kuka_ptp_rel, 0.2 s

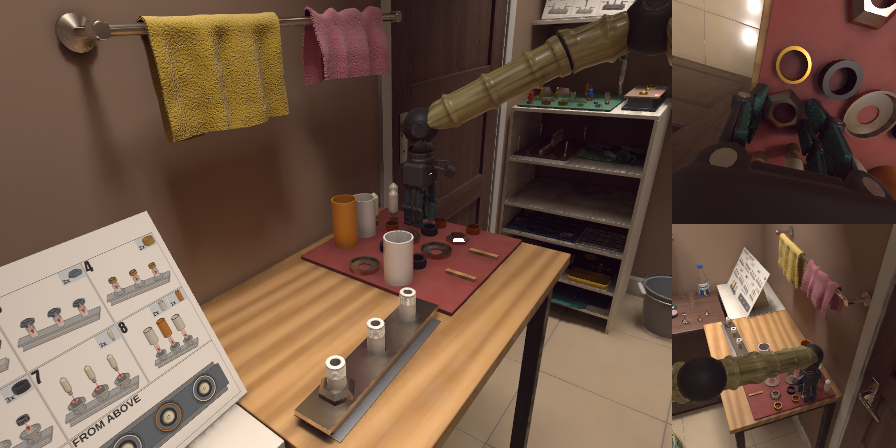R joints 130 39 26 84 -52 -64 27, 835 -430 859, -1 -1 -100, 16 99 -1, 51. Torso joints 499. Camera 444 556 1315, 50 -76 -41, -85 -53 -6

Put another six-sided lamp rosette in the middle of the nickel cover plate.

GRIP(33.3)
